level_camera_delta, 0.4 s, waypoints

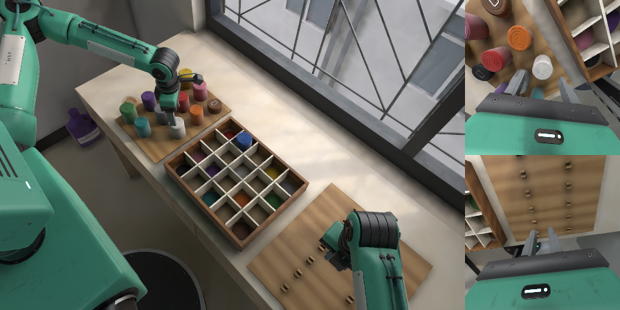R 258 746 180, 0 100 0, 69 0 -72, 25. L -175 810 671, 0 100 0, -4 0 -100, 70. Base. Camera 935, 2 85 53, 100 -2 0

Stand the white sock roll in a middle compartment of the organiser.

R500500500 L499538499501500500500 B500500500
